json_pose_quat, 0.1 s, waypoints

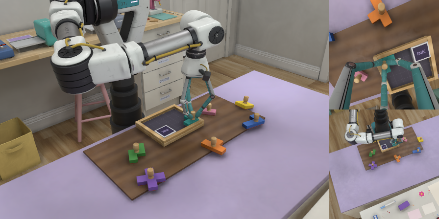R 451 -3 55, -1 -2 -100, -76 -65 2, 11, tips 0 -11 199, 11 6 199, -11 6 199. Camera 1094 -602 590, -69 52 -51, 62 79 -4
{"arm": {"position": [0.451, -0.003, 0.055], "rotation": [0.012, 0.908, -0.419, -0.001], "gripper": 0.011, "thumb": [0.000, -0.011, 0.199], "index": [0.011, 0.006, 0.199], "middle": [-0.011, 0.006, 0.199]}}

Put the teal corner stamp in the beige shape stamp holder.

{"arm": {"position": [0.450, -0.003, 0.055], "rotation": [0.006, 0.908, -0.418, 0.001], "gripper": 0.000, "thumb": [0.000, 0.002, 0.194], "index": [-0.007, -0.003, 0.191], "middle": [0.007, -0.004, 0.191]}}
